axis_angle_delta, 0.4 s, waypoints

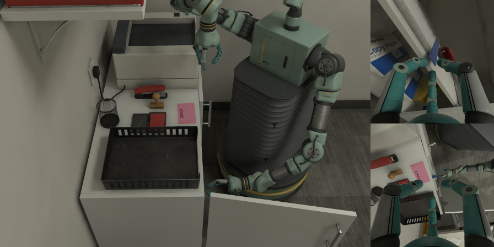R 437 -116 1047, 0 0 -100, 0 100 0, 44, tips 0 -30 146, 26 15 147, -26 15 147. L 567 47 478, 75 -65 -12, 9 -8 99, 24, tips 0 20 146, 17 -10 146, -17 -10 147. Camera 1306 623 1876, -50 -49 -72, -70 72 -1

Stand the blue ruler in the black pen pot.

right position: -0.1 0.0 0.1; rotation: 0.41 -0.91 0.08 0.1; thumb: 0.0 0.1 0.0; index: 0.0 0.1 0.0; middle: 0.0 0.1 0.0
left position: 3.5 -3.2 -0.4; rotation: 0.49 0.68 0.55 0.1; gripper: 2.4; thumb: 0.0 0.0 0.0; index: 0.0 0.0 0.0; middle: 0.0 0.0 0.0
